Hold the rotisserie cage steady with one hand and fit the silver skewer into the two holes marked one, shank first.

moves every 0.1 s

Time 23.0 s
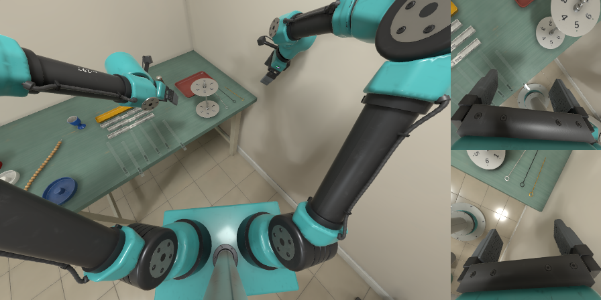C560 R544606412466589530524477594094 L435606368510587549599498484094

hold
R499501500500500501500 L501501501501498500500
R497502501501501503496 L505502501503494499493
R495502501502501505500 L508503501504491499500
R494503500502501506500 L510504501505490499500
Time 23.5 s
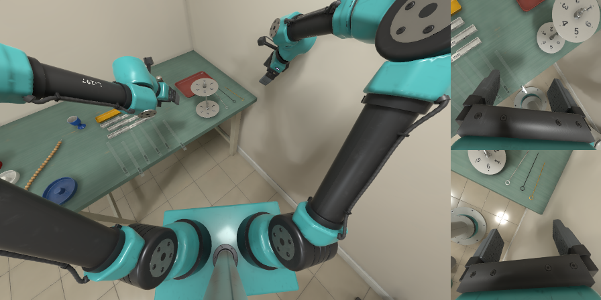C560 R542607412462587532526477594090 L437607368505584553600498494087

R494503501502501506500 L510505502505490498500
R493504501502502507500 L511505501506489498495
R492504501503502508500 L513506501507487497500
R491505500503502509495 L516506502507485496495
R491505501503502509500 L516507502507484495500
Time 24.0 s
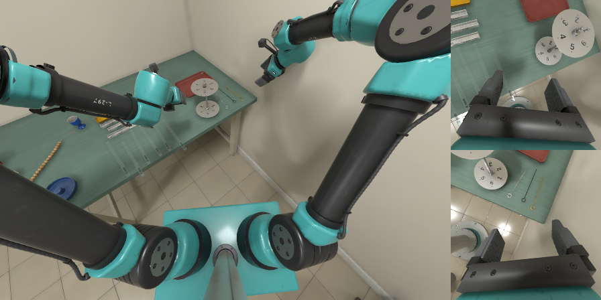C560 R538609412451579538533477592085 L445610369495577563598492517077

R491505501504502510495 L517506502507483495495
R490505501504502510500 L517507502507483494500
R490505501503503510497 L518507502506484493495
R489505501503503509500 L516508502506485492500
R490506501504503509497 L517507501506485492495
